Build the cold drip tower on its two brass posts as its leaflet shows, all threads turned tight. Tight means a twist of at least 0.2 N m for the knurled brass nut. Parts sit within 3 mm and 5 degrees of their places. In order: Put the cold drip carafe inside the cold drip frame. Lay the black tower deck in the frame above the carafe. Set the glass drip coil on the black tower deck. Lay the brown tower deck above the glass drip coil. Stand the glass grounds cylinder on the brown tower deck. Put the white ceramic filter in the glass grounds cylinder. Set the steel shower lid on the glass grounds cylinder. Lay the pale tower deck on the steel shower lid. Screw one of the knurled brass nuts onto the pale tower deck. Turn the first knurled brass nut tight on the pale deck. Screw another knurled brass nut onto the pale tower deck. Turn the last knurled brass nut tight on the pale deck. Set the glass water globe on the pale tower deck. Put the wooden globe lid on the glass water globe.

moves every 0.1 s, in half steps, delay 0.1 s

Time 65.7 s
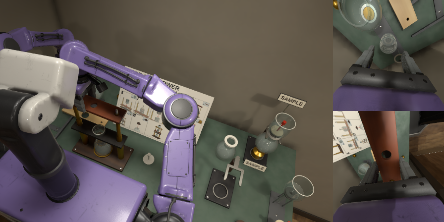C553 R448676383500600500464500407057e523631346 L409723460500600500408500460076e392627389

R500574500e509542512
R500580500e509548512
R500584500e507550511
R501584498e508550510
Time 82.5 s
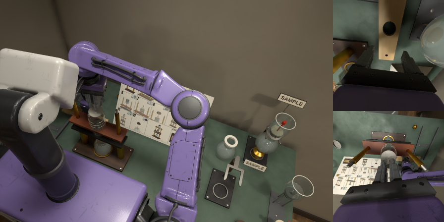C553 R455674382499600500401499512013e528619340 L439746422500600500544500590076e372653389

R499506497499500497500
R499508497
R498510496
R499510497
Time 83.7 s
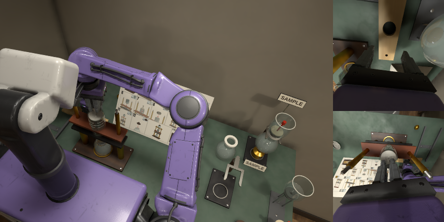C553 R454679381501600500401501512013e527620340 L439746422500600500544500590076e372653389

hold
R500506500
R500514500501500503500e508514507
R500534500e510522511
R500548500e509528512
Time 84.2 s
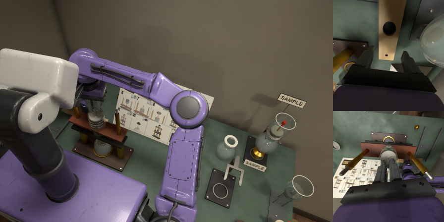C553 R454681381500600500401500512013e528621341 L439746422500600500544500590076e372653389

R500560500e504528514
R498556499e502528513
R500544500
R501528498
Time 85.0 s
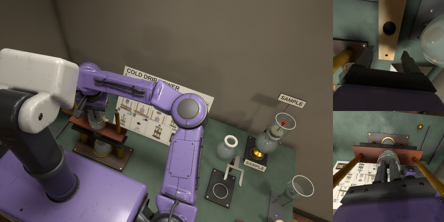C553 R454694381499600500401499512013e529628344 L439746422500600500544500590076e372653389

hold
R500500500500500500510
R500500500500500500508
hold
hold
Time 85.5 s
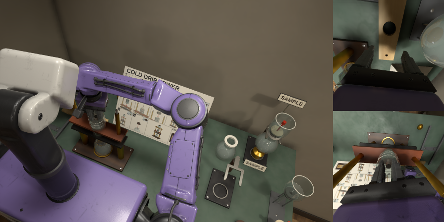C553 R454694381499600500401499512021e529628344 L439746422500600500544500590076e372653389

R501498498
R501494498
R500484500
R500472500
R500460500
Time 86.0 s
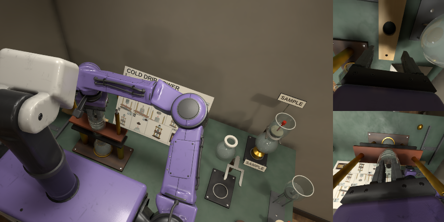C553 R454693381499600500401499512021e529627343 L439746422500600500544500590076e372653389

R502450497
R501450487e504478489
R504460470
R507482444
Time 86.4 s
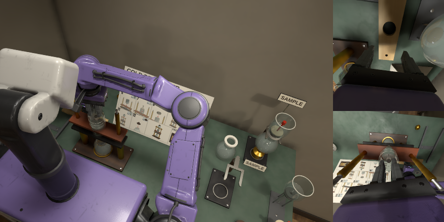C553 R454685380499600500401499512021e529623341 L439746422500600500544500590076e372653389

R511506414503500499500e536478477
R525528399503502499500e550484474
R544544398e562494474
R571556419500504500540e577506471
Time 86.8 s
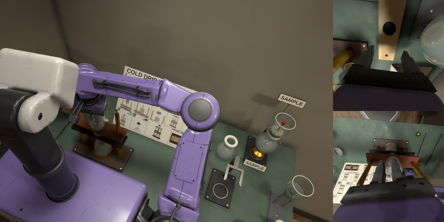C553 R457684367500600502401499512021e535619338 L439746422500600500544500590076e372653389

R598564444498504499540e594520467
R620568469497506501540e608536459
R633568483496506500500e614546448
R640570491e613556439
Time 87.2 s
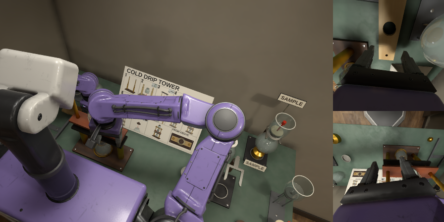C553 R472695356499600502401499514069e551622332 L439746422500600500544500590076e372653389

R640572494e603562431
R637578495498502499500e597566422
R636582497498500499500e586568416
R634586500498498499500e574570414
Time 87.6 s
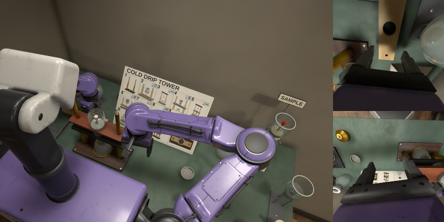C553 R497708355499600501401499516078e571633320 L439746422500600500544500590076e372653389

R633588502499496497500e563570412
R632590501499496497500e552566412
R632590501499496497500e541560415
R630588500501496498500
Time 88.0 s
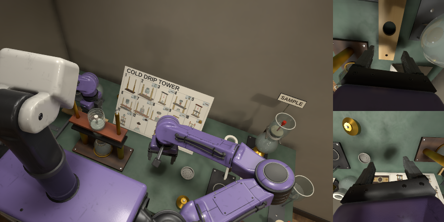C553 R521723356499600500401499515078e584645304 L439746422500600500544500590076e372652389

R625584501501496498500
R608574501501496498500
R583556500499496497500
R556536500
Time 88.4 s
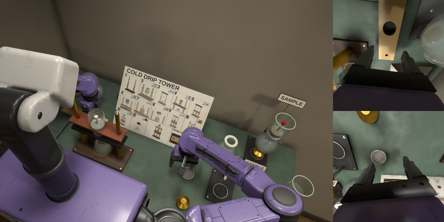C553 R543738356499600500401499512078e588653292 L439746422500600500544500590076e372652389

R528518500
R512508500
hold
hold
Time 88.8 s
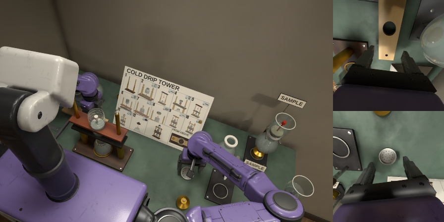C553 R550743356500600500401500511078e589655290 L439746422500600500544500590076e372652389

hold
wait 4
R500508500
R500518500
R501538498e498520508
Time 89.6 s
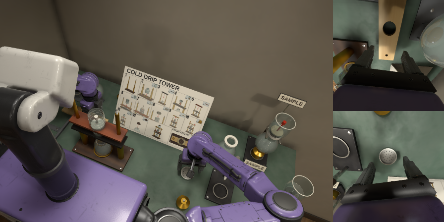C553 R550744356500600500401500511078e589655290 L439746422500600500544500590076e372652389

R501554498
R501558498
R503550499
R501534498
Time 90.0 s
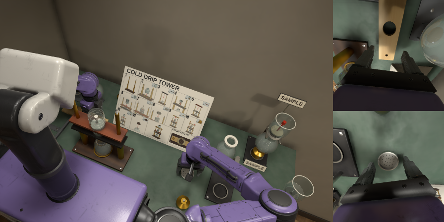C553 R550753356500600500401500511078e588658292 L439746422500600500544500590076e372652389

R500518500
hold
hold
hold
R500498500500500500470
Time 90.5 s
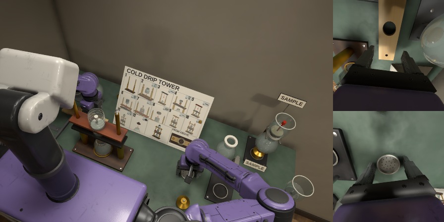C553 R550756356500600500401500511078e588660294 L439746422500600500544500590076e372652389

hold
hold
hold
R500498500
R500492500
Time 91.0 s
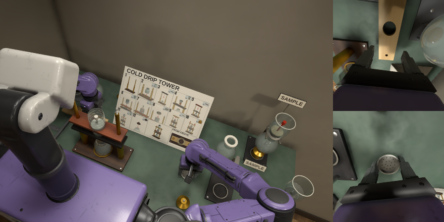C553 R550756356500600500401500511059e588660294 L439746422500600500544500590076e372652389

R500480500
R500464500
R500456500
R500456500
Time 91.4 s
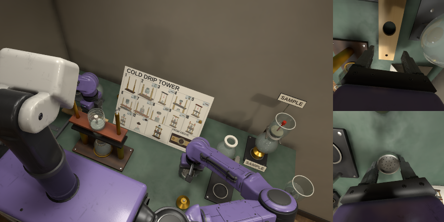C553 R550752356500600500401500511059e588658293 L439746422500600500544500590076e372652389

R501466498
R498480499500500500500
R500490500
hold
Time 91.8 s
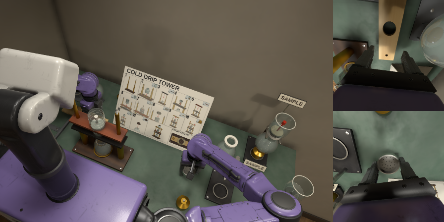C553 R550746356500600500401500511059e588656290 L439746422500600500544500590076e372652389

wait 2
R493496500
R482490499
R459474499e499496509
R438458499e495494520
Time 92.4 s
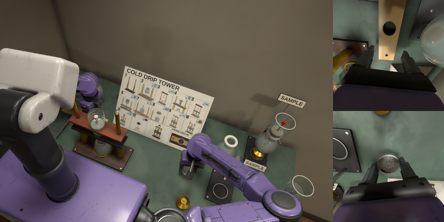C553 R549745356500600500401500511059e588655291 L439746422500600500544500590076e372652389

R412440499
R393430500
R380422499
R375420499e470452580
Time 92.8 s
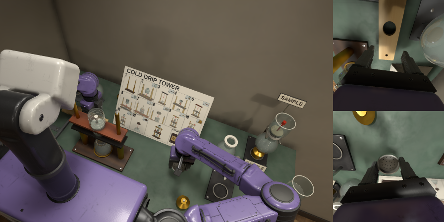C553 R535736356500600501401500511059e587652296 L439746422500600500544500590076e372653389

R374418498e459450585
R375418496e449446586
R375416499e439436585
R377414500e431434578
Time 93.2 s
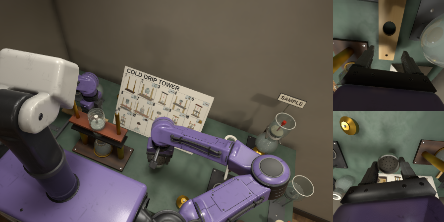C553 R512721355501600500401500511059e580643311 L439746422500600500544500590076e372653389

R379410501e424432571
R382406503499498502500e420434562
R386402505e415432550
R388402509501496503500e413436542
